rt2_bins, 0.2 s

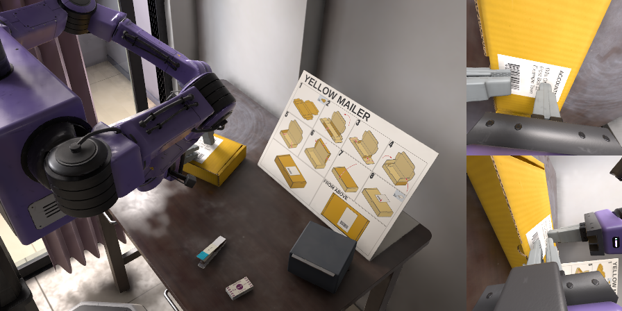R 474 45 61, 89 28 -36, 35 11 93, 11. L 541 55 59, 6 -16 -99, 95 30 1, 0. Base. Camera -109 -792 957, 49 56 -67, 75 -66 0

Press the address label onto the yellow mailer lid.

0 128 128 128 128 128 128 220 137 131 128 128 128 128 255 128 128 128
